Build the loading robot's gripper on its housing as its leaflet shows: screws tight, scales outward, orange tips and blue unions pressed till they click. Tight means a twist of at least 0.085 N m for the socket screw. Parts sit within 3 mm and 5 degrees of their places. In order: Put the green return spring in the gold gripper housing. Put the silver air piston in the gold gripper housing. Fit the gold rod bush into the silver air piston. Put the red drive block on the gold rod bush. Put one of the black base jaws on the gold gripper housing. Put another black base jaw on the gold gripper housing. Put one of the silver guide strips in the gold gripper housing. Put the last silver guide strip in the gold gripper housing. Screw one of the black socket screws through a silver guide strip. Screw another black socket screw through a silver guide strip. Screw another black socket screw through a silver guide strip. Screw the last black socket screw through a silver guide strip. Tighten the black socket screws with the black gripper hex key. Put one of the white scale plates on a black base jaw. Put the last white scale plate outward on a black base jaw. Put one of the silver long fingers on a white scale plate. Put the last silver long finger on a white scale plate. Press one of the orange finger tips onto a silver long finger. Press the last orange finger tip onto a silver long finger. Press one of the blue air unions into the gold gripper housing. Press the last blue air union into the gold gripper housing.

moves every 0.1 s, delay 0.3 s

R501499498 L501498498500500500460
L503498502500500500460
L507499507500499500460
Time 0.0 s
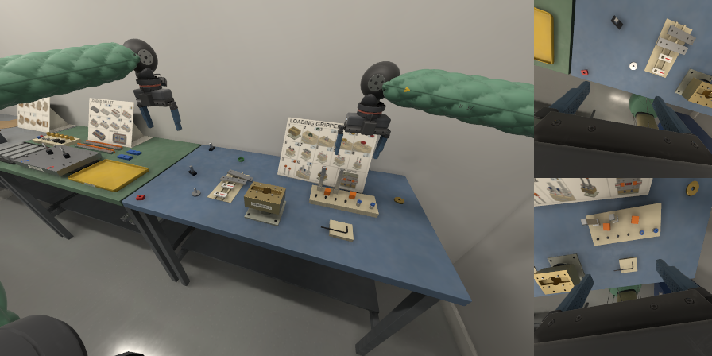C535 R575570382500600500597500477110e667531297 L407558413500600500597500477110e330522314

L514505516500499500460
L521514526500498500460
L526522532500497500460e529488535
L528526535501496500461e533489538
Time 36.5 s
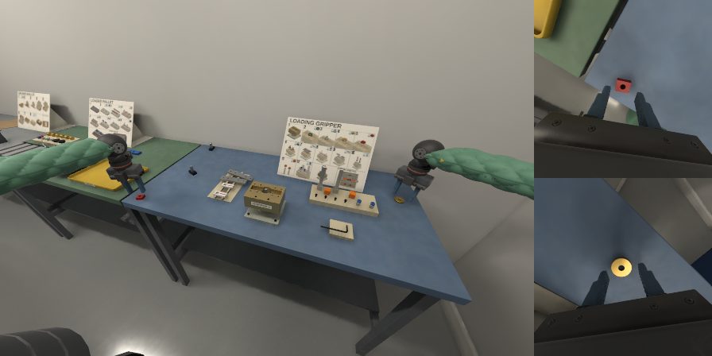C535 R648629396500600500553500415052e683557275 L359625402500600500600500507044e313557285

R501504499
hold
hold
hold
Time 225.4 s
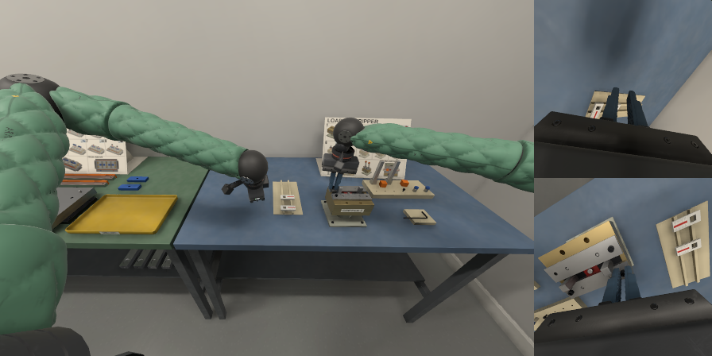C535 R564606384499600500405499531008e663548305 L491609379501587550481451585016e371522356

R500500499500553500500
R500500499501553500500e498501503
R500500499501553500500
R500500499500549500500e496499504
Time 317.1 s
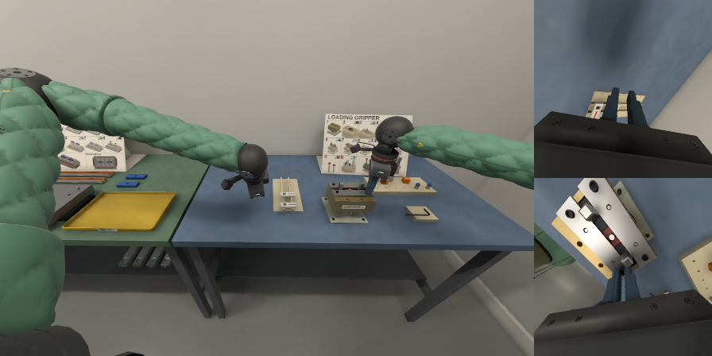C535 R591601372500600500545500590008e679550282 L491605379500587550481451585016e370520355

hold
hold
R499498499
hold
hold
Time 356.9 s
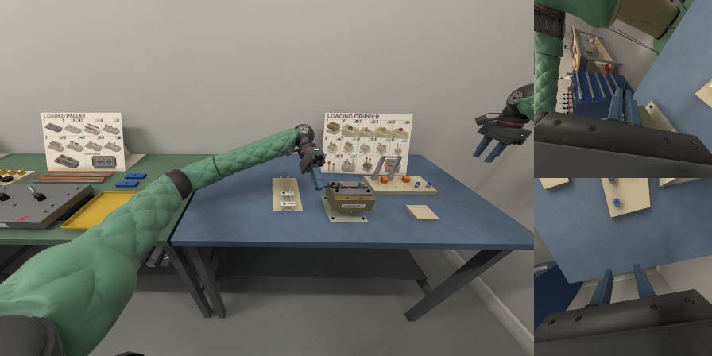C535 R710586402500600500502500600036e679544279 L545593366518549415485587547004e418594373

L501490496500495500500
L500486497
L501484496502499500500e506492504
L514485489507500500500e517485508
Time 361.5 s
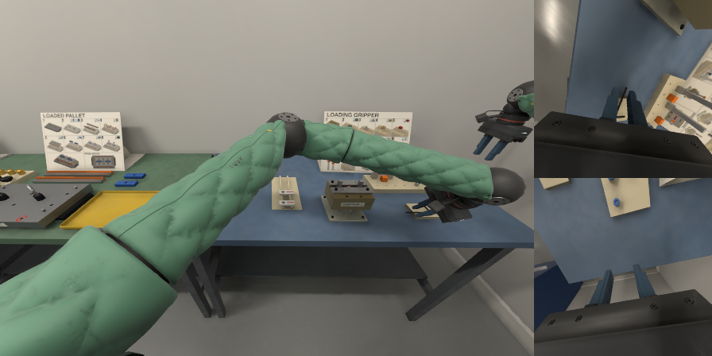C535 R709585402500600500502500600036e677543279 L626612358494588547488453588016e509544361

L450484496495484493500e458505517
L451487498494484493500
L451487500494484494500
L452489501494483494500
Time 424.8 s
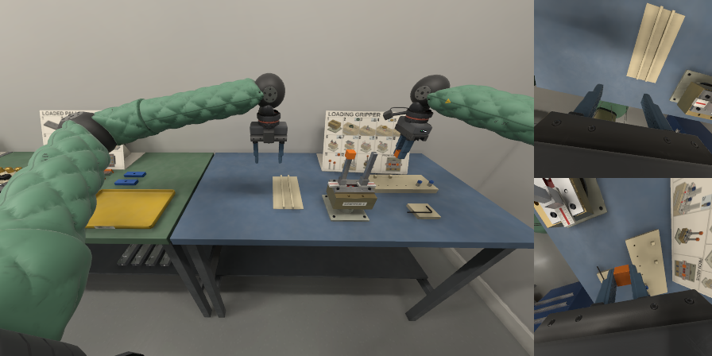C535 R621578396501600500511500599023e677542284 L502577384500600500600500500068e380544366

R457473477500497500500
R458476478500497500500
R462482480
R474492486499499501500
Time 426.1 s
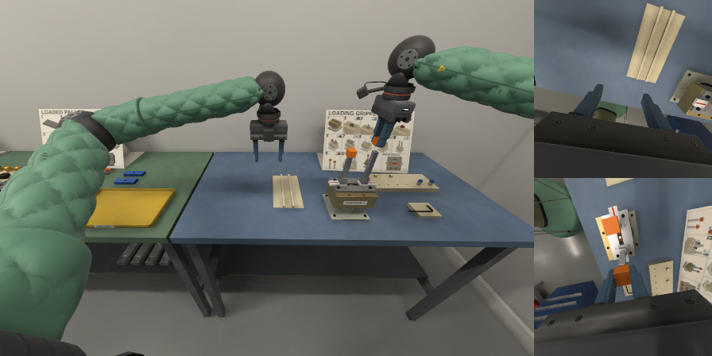C535 R586558378500600500502500600023e672531289 L502576384500600500600500500068e380544365

hold
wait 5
R499505499e498502504
R499512499
R500511499
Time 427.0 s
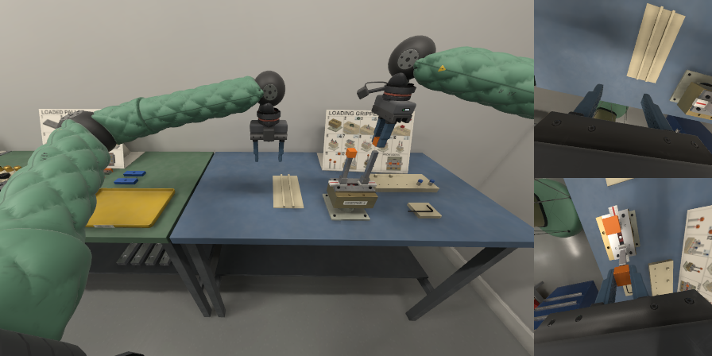C535 R586558378500600500502500600023e672531289 L502576384500600500600500500068e380544366

R500506499
R499504499
R499505498
hold
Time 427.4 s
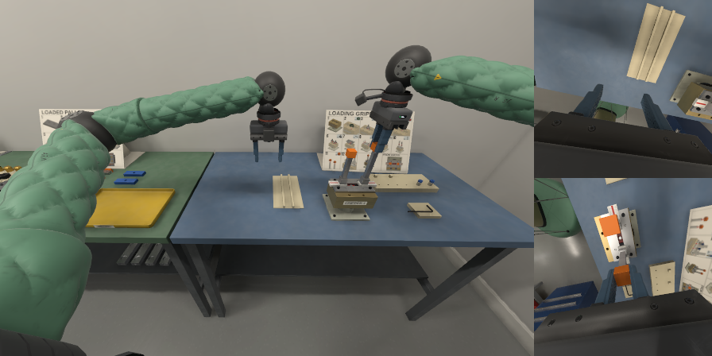C535 R586563378500600500502500600023e672532289 L502576384500600500600500500068e380544366

hold
hold
R500503499
R499508499
R499510499
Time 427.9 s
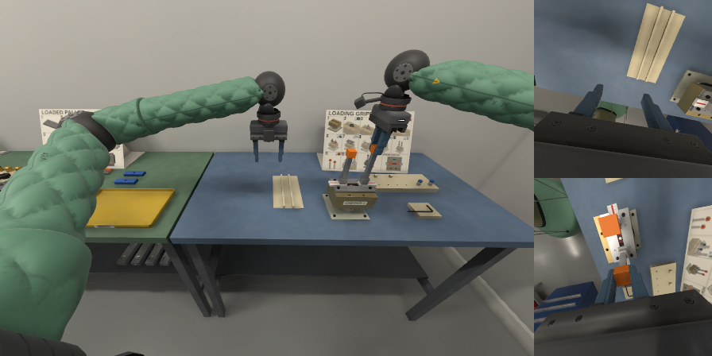C535 R586565378500600500502500600023e673533289 L502576384500600500600500500068e380544366

R500508500
R500508499
R500509499
R500507500
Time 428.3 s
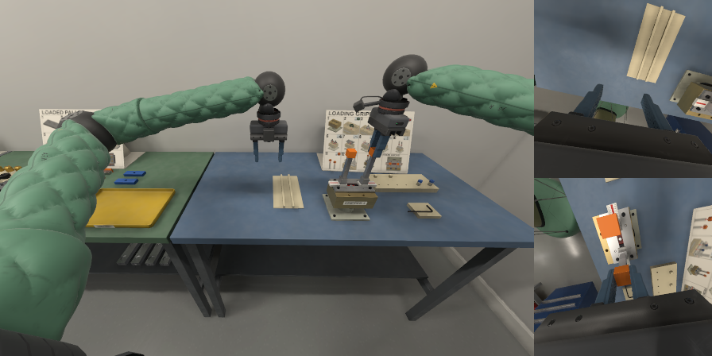C535 R586567378500600500502500600023e673534289 L502576384500600500600500500068e380544366

R499505500
R499503499
R499500499
hold
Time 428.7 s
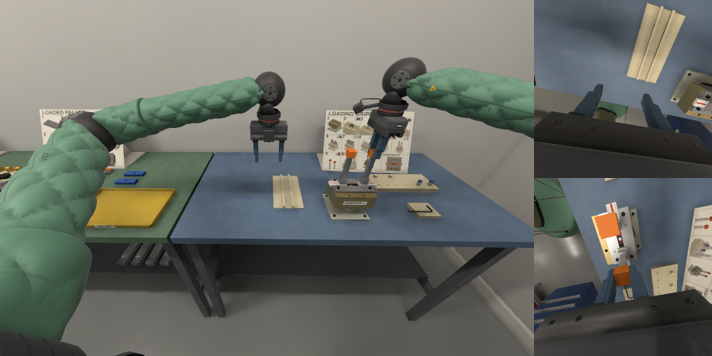C535 R587568378500600500502500600023e673535289 L502576384500600500600500500068e380544366

hold
R500500499501500500500
hold
R499500499500500500513
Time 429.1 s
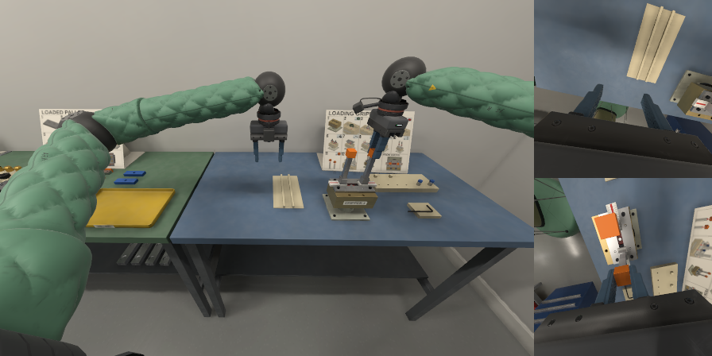C535 R586568378500600499502501600023e673535289 L502576384500600500600500500068e380544366

R499500499
hold
hold
hold
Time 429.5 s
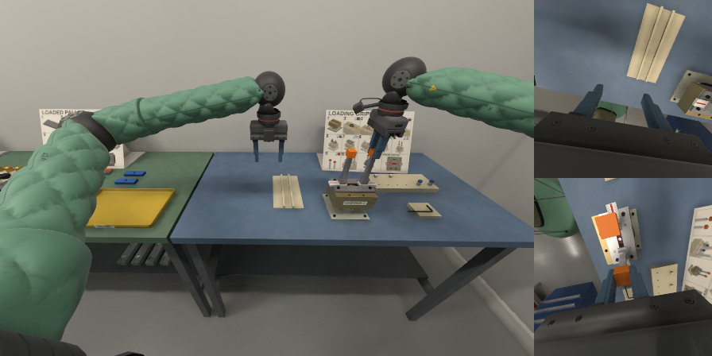C535 R586568378500600500502500600027e673535289 L502576384500600500600500500068e380544366

hold
hold
R500492499
R500484500500498500500
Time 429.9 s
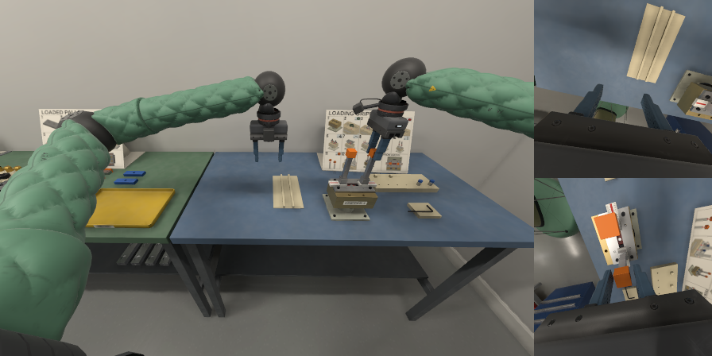C535 R586569378500600500502500600036e673535289 L502576384500600500600500500068e380544366

R504474501501491500500
R510469502501483500500
R521479506502473499500e501498498
R530494510502465499500e505506494
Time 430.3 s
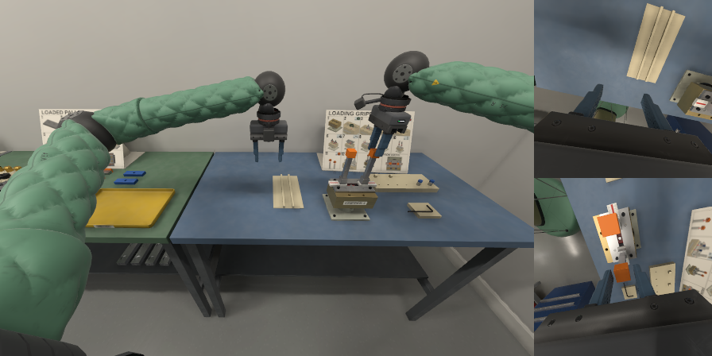C535 R587564378500600500499500600036e673533289 L502576384500600500600500500068e380544366

R533504510502461499500e507512493
R530508510502461499500
R527509509502461498500
R525510508503461498500
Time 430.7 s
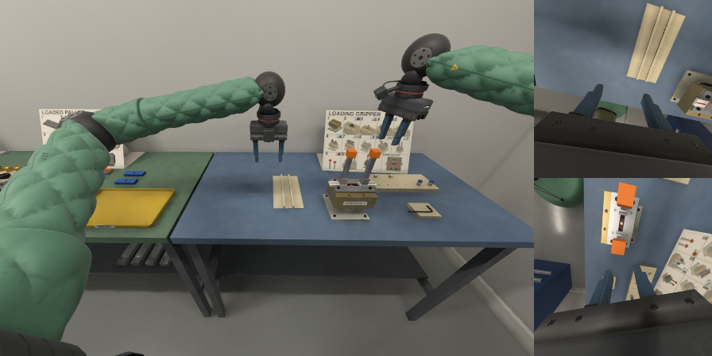C535 R597558382500600503456498590036e674532286 L502576384500600500600500500068e380544366

R524510507503461498500
R524510507503460497500
R521510507502461496500e502508497
R520510507502461496500e502507498
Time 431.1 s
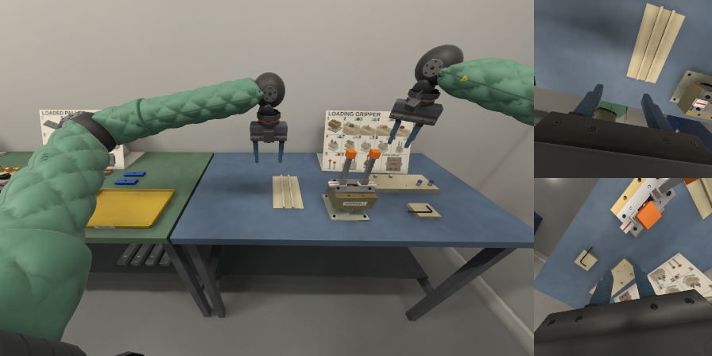C535 R610563386500600506413497549036e678538281 L502577384500600500600500500068e380544365

R520510507502461496500e502509498
R521511507503461496500e502509498
R520512506502461496500e502511498
R520510507502460496500e501509499
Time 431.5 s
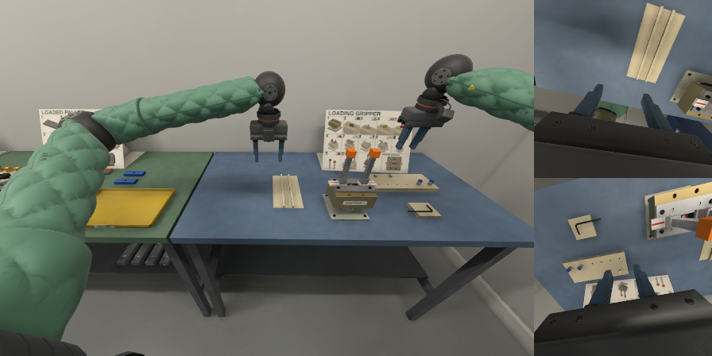C535 R620568389500600510400501491036e680542277 L502576384500600500600500500068e380545366

R519512506502462495500e501509499
R519511506503462494500
R518509507503462494500
R519512506502462494500
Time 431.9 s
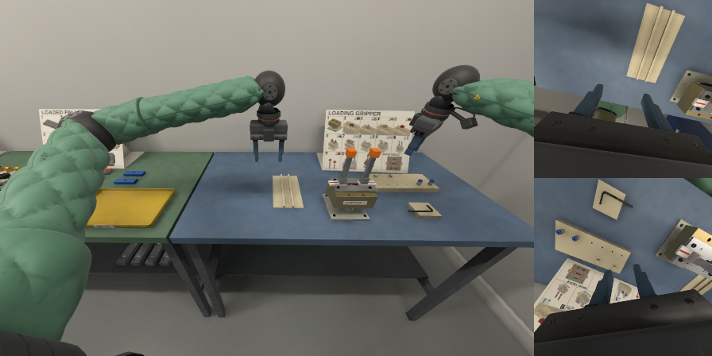C535 R629573393500599513424508436036e682544274 L502575384500600500600500500068e380543366

R519512506502461494500
R519512506502461493500
R519513507502461493500e500505501
R519514507502461493500
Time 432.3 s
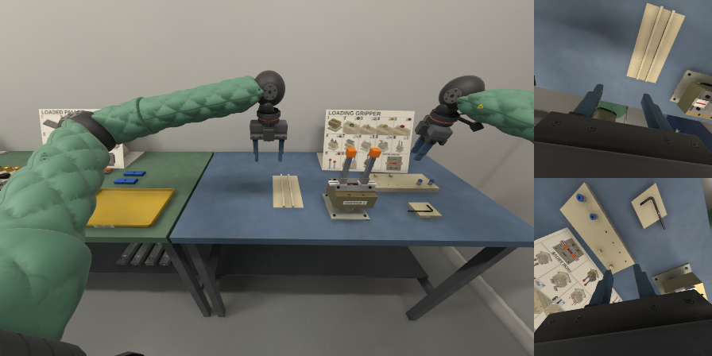C535 R637578395500599516465515407036e683548271 L502575384500600500600500500068e380544366

R520514507503461492500
R521516506503461492500
R521515507502462491500
R522517507502462491500
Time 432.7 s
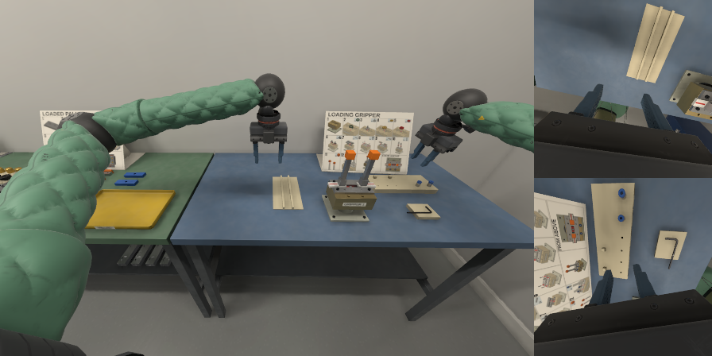C535 R647587399500598519532518407036e684551269 L502577384500600500600500500068e379544366

R521519507502462491500
R522520507503462491500
R521522507502464491500e498507505
R519522506502469491500
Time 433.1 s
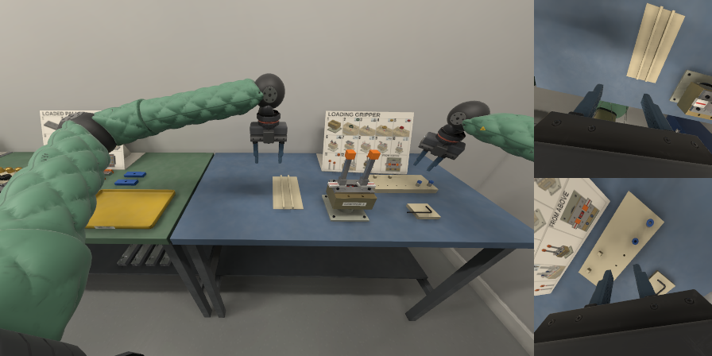C535 R657596402500597522580513441036e685555267 L502577384500600500600500500068e379544366

R512517504502477493500
R506512502501486496500
R501505500500494498500
R499500499500498499500
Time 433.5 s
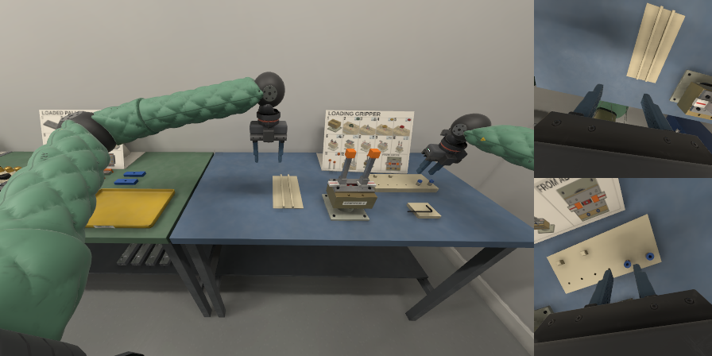C535 R667605406501597526599502489036e686557266 L502576384500600500600500500068e379544366

hold
hold
hold
hold
hold
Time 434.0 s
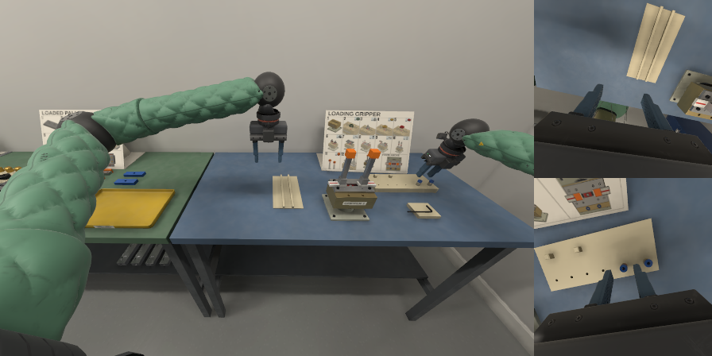C535 R668608406501597526600500498036e686558266 L502576384500600500600500500068e379544366

hold
hold
hold
hold
R498498500
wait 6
R499505500501500500492
R500513500
R500520500
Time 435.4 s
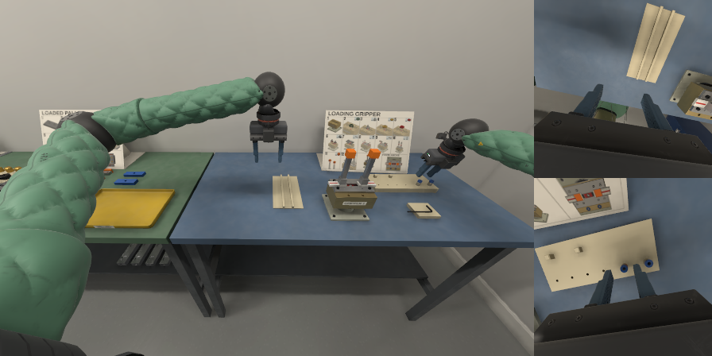C535 R667608406501597526600500498036e686558266 L502576384500600500600500500068e379544366

R499520499
R499514499
R499504499
R498500499
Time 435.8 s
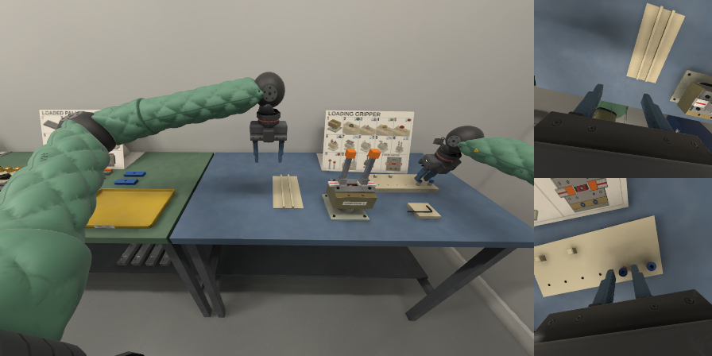C535 R668614406501596527600500498028e686560266 L502576384500600500600500500068e379544366

hold
hold
hold
R499498499500500500472
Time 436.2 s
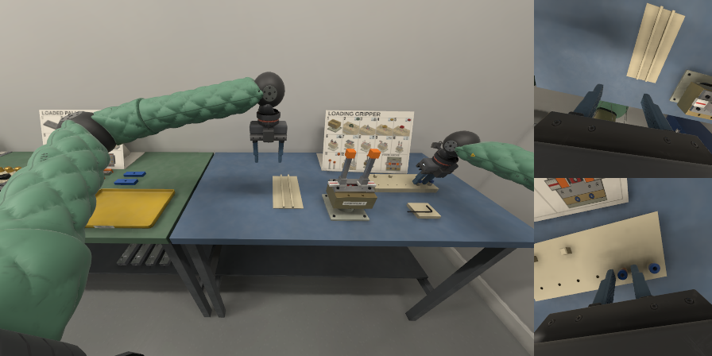C535 R668618406501596527600500498028e686562266 L502576384500600500600500500068e379544366

hold
hold
hold
hold
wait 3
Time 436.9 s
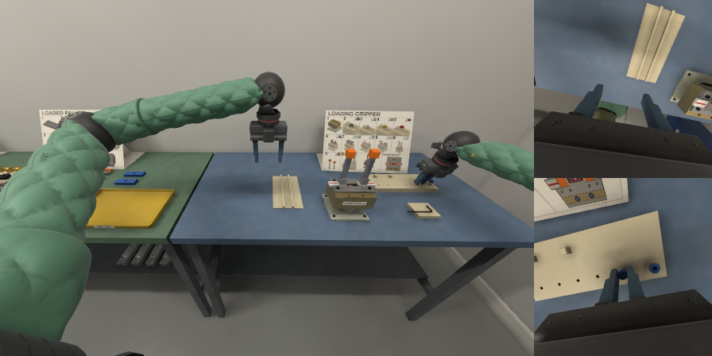C535 R668618406501596527600500498015e686562266 L502576384500600500600500500068e379544366

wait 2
R499491500
R499483498
R500474491
R500468483
R492469471
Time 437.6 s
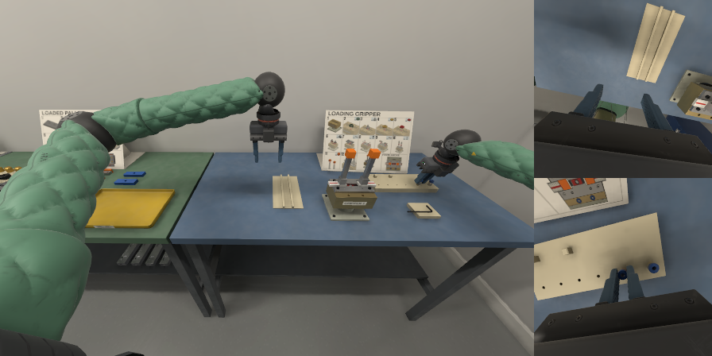C535 R668617406501596527600500498015e685562266 L502576384500600500600500500068e379544366

R482475462e508492478
R472479460e507492479
R465481464
R460484468
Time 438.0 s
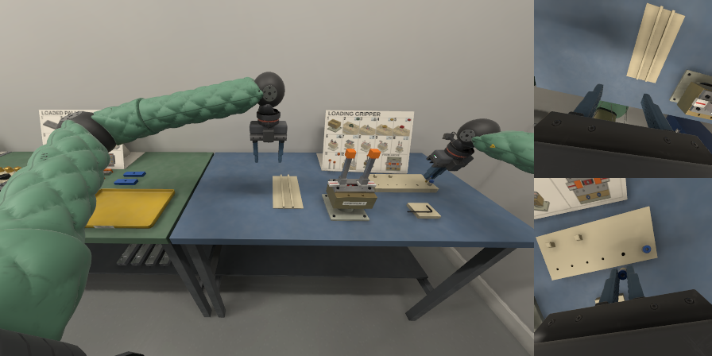C535 R665604397501596527600500498015e688558259 L502576384500600500600500500068e379544365

R457486471
R454486472
R453487474
R452488475
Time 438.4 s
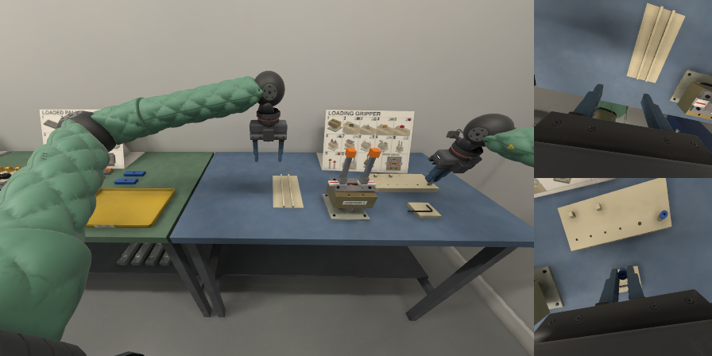C535 R650596382501596527600500498015e691554249 L502576384500600500600500500068e379544366

R452489477e497495511
R451490479
R449490481
R449491483
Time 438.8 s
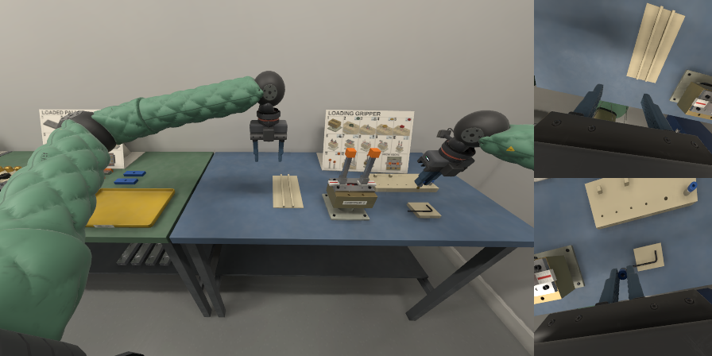C535 R630591371501596527600500498015e691553247 L502576384500600500600500500068e380544366

R449492485
R448493487
R447494490e487494537
R446495494
